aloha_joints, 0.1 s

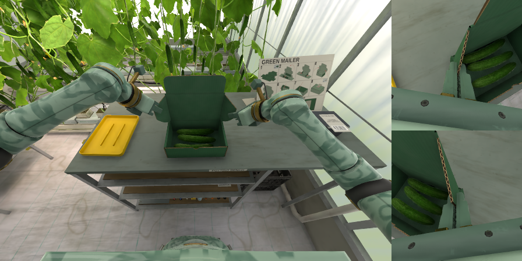R joints 45 40 -36 120 70 -86 40, 545 -148 160, 62 42 -66, 58 -81 3, 2. L joints 75 47 -62 114 88 -86 51, 547 147 185, 49 -34 -80, -59 -80 -3, 2. Torso joints 319. Base. Head 0 49. Camera 151 0 512, 66 0 -75, 0 -100 0
[1.305, 0.813, -1.090, 1.989, 1.532, -1.507, 0.882, 0.02, 0.792, 0.695, -0.624, 2.088, 1.229, -1.495, 0.705, 0.02, 0.319, 0.000, 0.000, 0.000, -0.001, 0.849]

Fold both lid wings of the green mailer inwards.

[1.344, 0.746, -1.173, 2.071, 1.402, -1.683, 1.377, 0.00, 0.791, 0.578, -0.695, 2.170, 1.017, -1.767, 1.151, 0.00, 0.320, 0.000, 0.000, 0.000, -0.001, 0.849]
